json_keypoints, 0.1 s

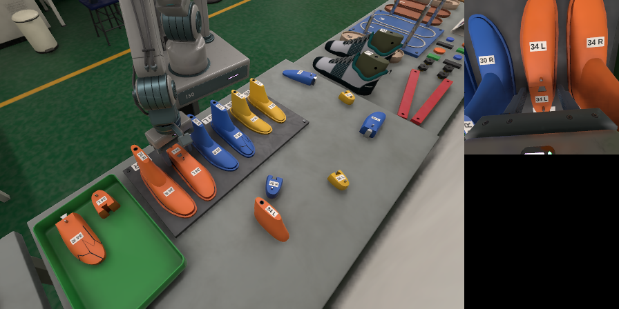R 416 -233 28, 0 0 -100, 16 -99 0, 62. Base. Camera 830 -324 563, -49 33 -81, 57 82 -1
{"arm": {"points": [415.7, -234.0, 147.9, 408.8, -193.0, 28.1, 422.3, -274.0, 27.7]}, "base": [0.0, 0.0, 0.000]}

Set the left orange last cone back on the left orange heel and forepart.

{"arm": {"points": [435.2, -228.2, 183.8, 428.6, -187.4, 63.9, 442.1, -268.4, 63.8]}, "base": [0.2, 0.0, 0.000]}
